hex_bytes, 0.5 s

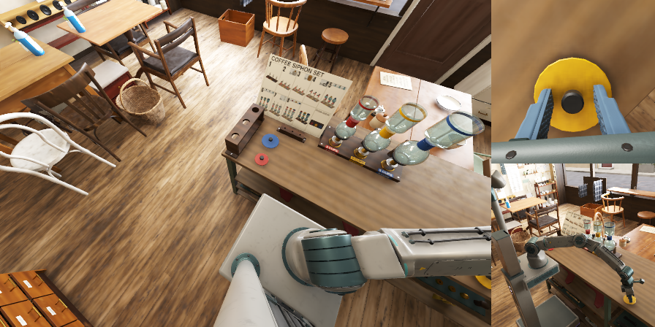R 916 734 -102, 17 98 4, 25 0 -97, 42. Base. Camera 1520, 0 89 45, 100 0 0

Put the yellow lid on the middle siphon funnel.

80B7F67C8800800800FFF800800800
